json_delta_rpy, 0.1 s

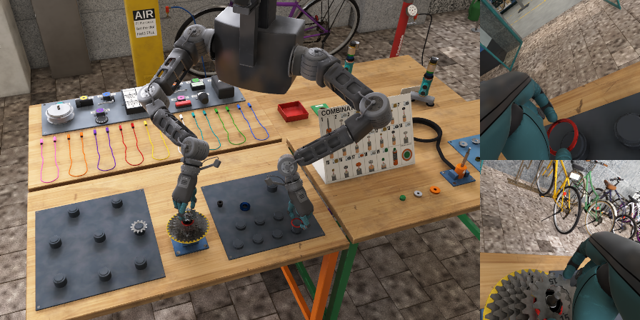R 681 11 139, 12 5 -99, 99 1 12, 36, tips 15 12 114, 15 82 114, 6 45 63, -10 42 56. L 493 351 40, 1 0 -100, -57 -82 -1, 23, tips 16 -20 107, 17 -72 108, 6 -45 63, -10 -42 56. Base. Camera 1618 552 1303, -71 -27 -65, -37 93 2

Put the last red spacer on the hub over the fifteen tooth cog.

{"right": {"position": {"x": 1.1, "y": -0.1, "z": -4.1}, "rotation": {"roll": 0.1, "pitch": 0.0, "yaw": 0.0}, "grip": 0.21}, "left": {"grip": 0.08}}
